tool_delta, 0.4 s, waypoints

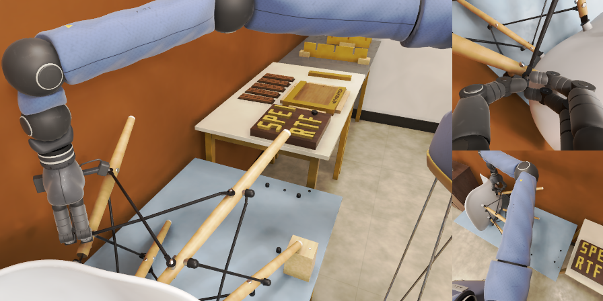R -309 531 551, 0 100 0, 36 -1 -93, 0, tips 0 -13 159, 15 12 161, -15 5 158. Base. Camera 889, 0 51 86, 100 0 0

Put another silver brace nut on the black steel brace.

R502494500500500592500t500505497i500493496m500500500 B500500500
